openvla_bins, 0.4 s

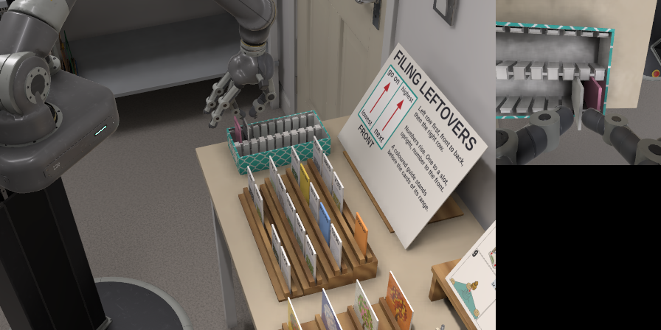R -1 -138 1713, -7 77 64, -96 12 -25, 7, tips 0 -17 175, 30 96 176, 0 14 177, -30 96 176. Base. Camera 1946, -5 -74 -67

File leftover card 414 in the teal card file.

163 122 75 128 128 128 20 128 127 128 128 148 115 128 130 128 128 148 115 128 128 128
